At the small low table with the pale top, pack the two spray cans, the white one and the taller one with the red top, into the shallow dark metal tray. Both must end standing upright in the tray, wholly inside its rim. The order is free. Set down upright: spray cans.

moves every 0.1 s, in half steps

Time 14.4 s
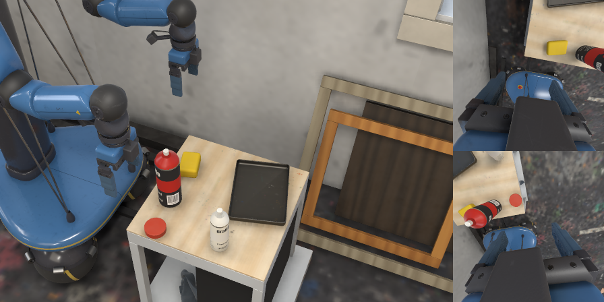C546 R444741459500600500462500408094e379707498 L475749554500600500462500408094e412709600

hold
R499500498 L496502493498502496500
R498500496499500498500 L492506481496506493500
R498498492498500496500 L486512471495510487500
R498498492498500496500 L483516461492516481500
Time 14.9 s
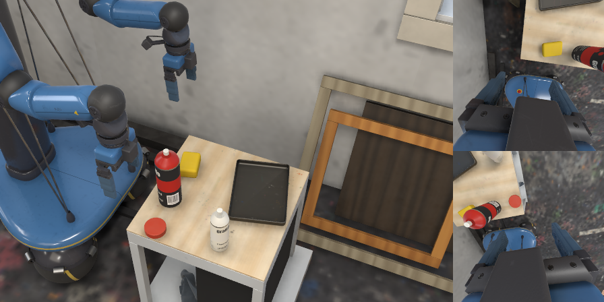C546 R444741457502600499461500408094e378707498 L473751550508600497456500410094e410710601

R496500493498500496500 L481516456488518477500
R497500490499500494500 L482516455485520476500
R497500490498500492500 L483516457485520476500
R496498489496500493500 L483514457483520477500
R498498488496500493500 L481512458481522478500
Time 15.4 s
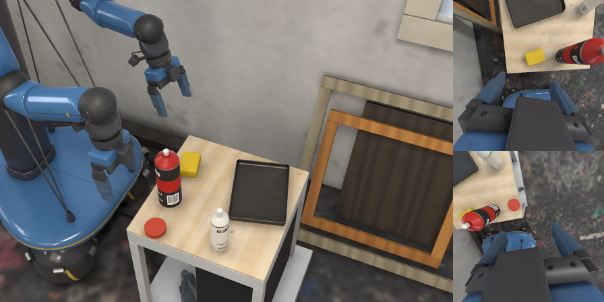C546 R443741455507600497462500408094e376708498 L468755538526595482441500419094e401710608

R498500488496500493500 L482512459481522478500
R498500488496500493500 L482512459481520478500
R497500490496500493500 L482512459480520479500
R497500490498500492500 L481512458478522480500
R497498490498500492500 L481512456478522480500
